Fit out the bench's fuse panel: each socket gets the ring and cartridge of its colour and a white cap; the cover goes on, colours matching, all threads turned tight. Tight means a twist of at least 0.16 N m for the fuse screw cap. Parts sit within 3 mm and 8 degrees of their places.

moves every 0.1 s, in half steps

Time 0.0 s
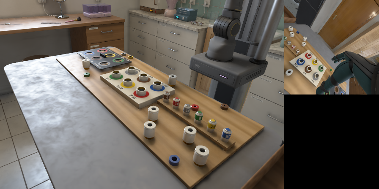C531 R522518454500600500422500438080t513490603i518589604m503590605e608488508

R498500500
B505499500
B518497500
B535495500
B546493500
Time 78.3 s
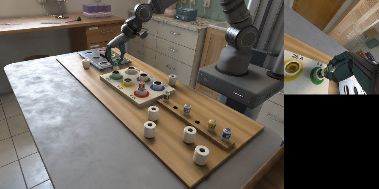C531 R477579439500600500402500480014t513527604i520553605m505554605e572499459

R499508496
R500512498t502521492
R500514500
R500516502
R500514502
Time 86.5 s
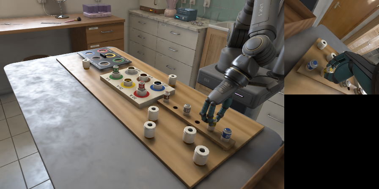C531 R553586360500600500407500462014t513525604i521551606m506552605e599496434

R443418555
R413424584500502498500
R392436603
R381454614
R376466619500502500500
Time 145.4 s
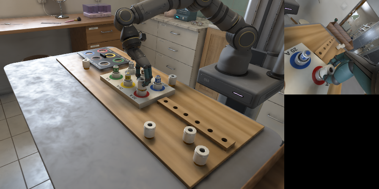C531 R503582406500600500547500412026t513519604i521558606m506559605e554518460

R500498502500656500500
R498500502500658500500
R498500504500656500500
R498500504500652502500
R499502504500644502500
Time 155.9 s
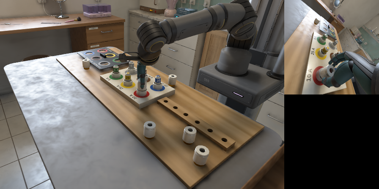C531 R503583406500600500496500600042t512512604i520566605m505566605e576526415

R500462498500496500500
R503454480500472500500i500501500
R506458456500446500500
R511472433500420500500
R513484417500408500500
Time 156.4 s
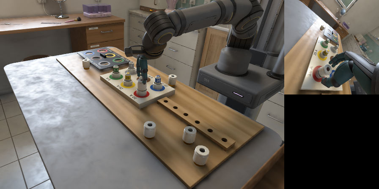C531 R504576401500600500475500597044t513511604i520568605m505568605e581522415

R513494411500402500500
R512500407500398500500
R512502405500398500500
R512502405500398500500
R514502405500398500500
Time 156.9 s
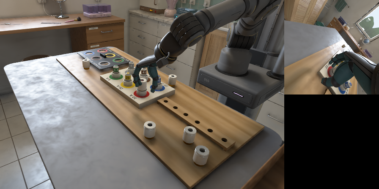C531 R506576383500600500420500561044t513511604i520568605m505568605e591515415

R514502407500398500500
R514504407498398500500
R512504407498400500500
R512506409498402502500
R509510416498408502500
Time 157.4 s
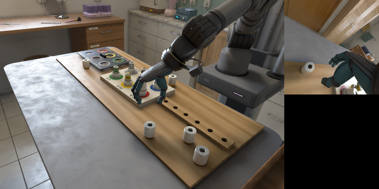C531 R509577365500600501400500498044t513511604i520568605m505568605e591510419

R506516434498424502500
R503522458498446500500
R501520478498468500500
hold
hold
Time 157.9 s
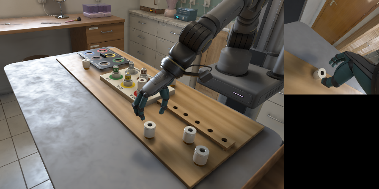C531 R510580356500600500407500463044t513511604i520568605m505568605e586510421

hold
hold
hold
R498510502t500501500i500499500m500499500
R498520502
R496534499
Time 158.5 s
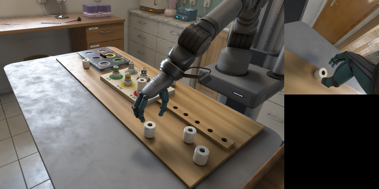C531 R509582356500600500408500461043t513512604i520567605m505567605e586511421

R496542499
R496546499
R498544502t500503500i500497500m500497500
R498536502t500505500i500495500m500495500
R500524502i500495500m500495500
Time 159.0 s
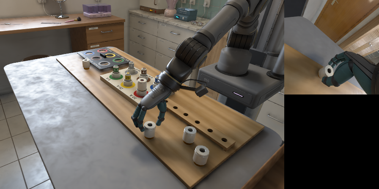C531 R509590356500600500408500461036t513515604i520564605m505564605e585514419

Rt500504500i500495500m500495500
Rt500503500i500495500m500495500
Rt500503500i500495500m500495500
Rt500500501i500501500m500495500
Rt500503500i500499500m500499500
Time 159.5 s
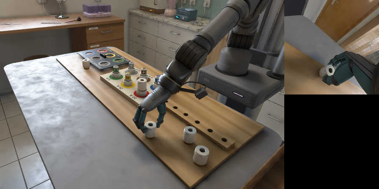C531 R509591356500600500408500461030t513516605i520560605m505558606e585514419

Rt501511498i499495499m500497498
Rt501518496i499491498m500494497
Rt501513497i499494499m500495498
R498496502500498500500t501514497i499492498m500493498
R498482504500492500500
R494464513500482500500
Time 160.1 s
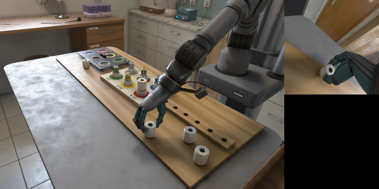C531 R509591356500600500408500460027t513519604i520559605m505558605e585514419

R486444543500460498500t501515496m500493498
R476430574500440498500i499492498
R468428607500420500500t501516496i499491498m500492498
R461430628500410500500t502518495i499490498m500491497
R458434640498402502500t502519495
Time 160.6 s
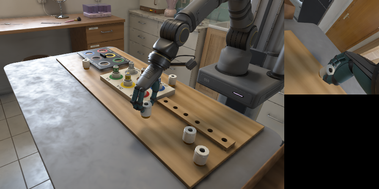C531 R505580370501600501429502430026t513519604i520559605m505558605e576504438

R455438645498400502500
R455440647496400501500
R455444649496400501500
R454448651496400499500
R454458651496400499500
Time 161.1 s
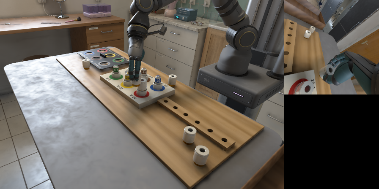C531 R497570397499600501486501401026t513519604i520559605m506558605e564506461

R457474650498402498500
R460496640498408498500
R470520609500426498500
R481536570500448498500
R491534535502470498500
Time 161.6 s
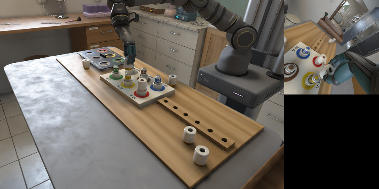C531 R490569421500600499540499408026t513519604i520559605m506558605e552521466

R498522514
hold
hold
hold
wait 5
R500502500
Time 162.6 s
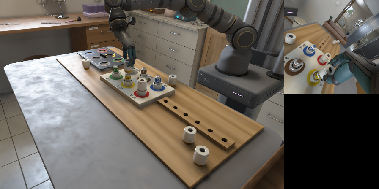C531 R490572422500600500546500411026t513519604i520559605m506558605e550524465

R500504500
R500506500
R500510500
R500512500
R500514500
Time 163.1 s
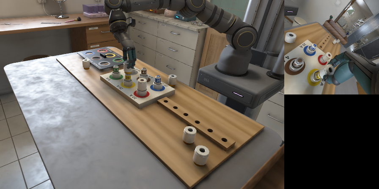C531 R490573422500600500546500411026t513519604i520559605m506558605e550525465

R500514500
R500514500
R500514500
R500514500
R500514500
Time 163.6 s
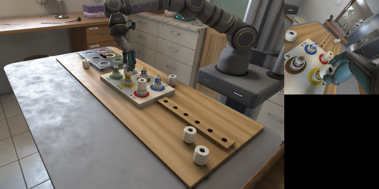C531 R490576422500600500546500411026t513519604i520559605m506558605e550525466

R500514500
R500514500
R500514500
R500514500
R500514500
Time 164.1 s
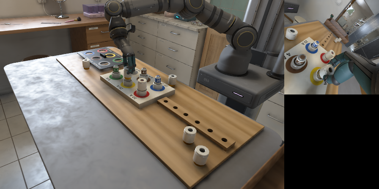C531 R490579422500600500546500411026t513519604i520559605m506558605e550526466

R500514500
R500514500
R500512500
hold
hold
R500502500
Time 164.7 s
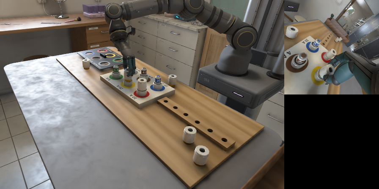C531 R490581422500600500546500411026t513519604i520559606m506558605e549526466

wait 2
R500502500500530500500
R500502500500562500500
R500502500500600500500
R500502500500628500500
R502502500500644500500t503519494m499491497
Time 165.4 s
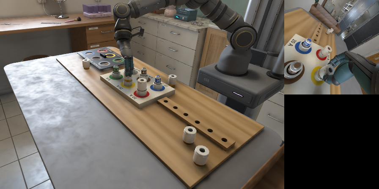C531 R490581422500600500507500400026t513519604i520558605m506557605e557514471

R502504500500652500500
R502504500500656500500
R502506502500654500500
R502504502500642500500
R502504500500626502500
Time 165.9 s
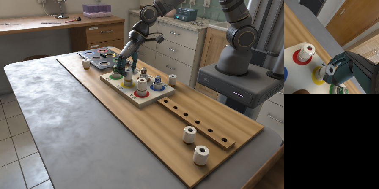C531 R490581422501600501420502440026t512519604i520559605m505558605e574498462

R502504500500614502500
R502504498500610502500
R500504498500612500500
R500502498502622500500
R500502498504634501500e524572356
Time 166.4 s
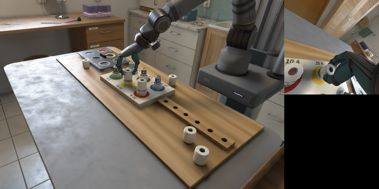C531 R490582423502600498401502512026t513520604i520559605m505558605e583499439

R500500498506646501500
R500500498506652501500
R501502496506648501500
R501502496504632501500t502519495m500493498
R501504496504606501500t501511498i500495499m500496499
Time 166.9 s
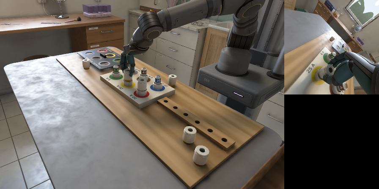C531 R490581423500600499452501588026t513518604i520558605m505557605e579517420

R501504496502570498500t501501500i500499500m500499500
R500502498502538498500t501499500i500501500m500501500
Rt502499500i500502500m500501500
R502502498500492498500t502499500i500503500m500502500
R500502498500460500500t502498500i500503500m500502500
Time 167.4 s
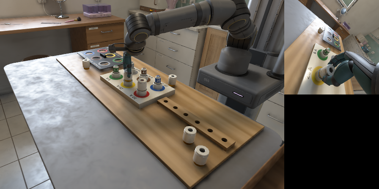C531 R490582423500600500480500598031t513516604i520560606m505559605e573524419

R500500498500422500500t501493500i500508500m500509500
R500500498500388500500t500494500
R502498500500364500500t499496500
R502500500500350500500
R502500500500350500500
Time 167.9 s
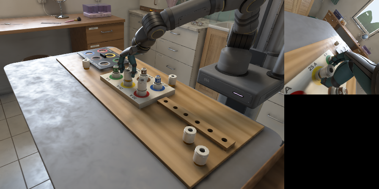C531 R490582423501600499430501571044t514510604i520568606m505568605e584509424

R502502498500358502500
R502500498500368502500
R500496500499378504500
R498492500499386504500e460474626
R496490501498388504500e455492615
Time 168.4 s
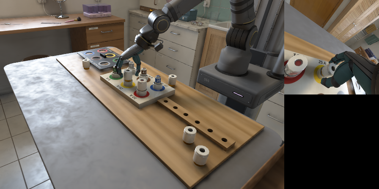C531 R491583422502600501402502481045t513510604i520568605m505568605e581497448

R494492501498380502500e444510610
R494492501496366501500
R494492499494352501500
R494490499492346501500
R496492499492342501500
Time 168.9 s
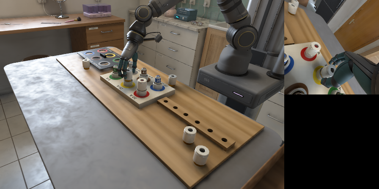C531 R491582422500600503451502413045t513510604i520568605m505568605e568502466

R496496501494344499500t500503501i500498500m500498500
R497498506496358499500t500506501i500495500m500495500
R499502506498378498500
R501502506500416498500t499505500i500495500m500495500
Rt499505500i500494500m500495500
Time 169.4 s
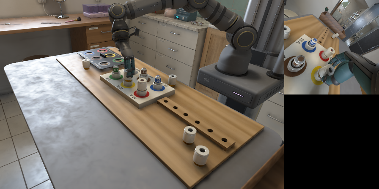C531 R490582422500600500538500408035t513516605i520563606m505563605e551522466

Rt500505500i500494500m500495500
R502500500500494500500t500505500i500494500m500495500
R500500500t500503499i500498499m500499499
Rt501511497i499495498m500496498
Rt502518495i499493498m500493497
R500498500500504500500t502520494i499491498m500491497
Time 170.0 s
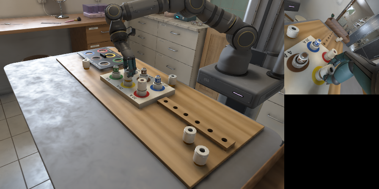C531 R490582423500600500546500411027t513520604i520559605m505560605e550525464

R500498500500528500500i499490498
R500498498500558500500m500491497
R500498498500594500500t501518495
R500498498500624500500
R500498498500642500500
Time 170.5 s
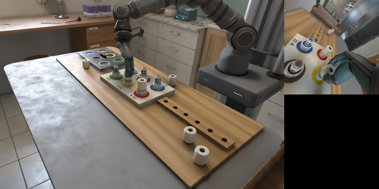C531 R490582422500600500509500400026t513519604i521558605m505559605e557514468

R500500500500652500500
R500500502500656500500
R500502502500656500500
R500500502500644502500t503520494i498492498
R500500502498628502500
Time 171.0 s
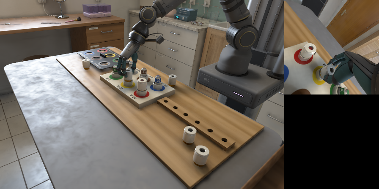C531 R490582422502600501421502439026t511520604i521558605m505559605e574498460

R500500500498614502500
R500502500500610502500
R500500500502612502500t504518495i498490497
R498500500504620502500e548556347
R498498500504634502500
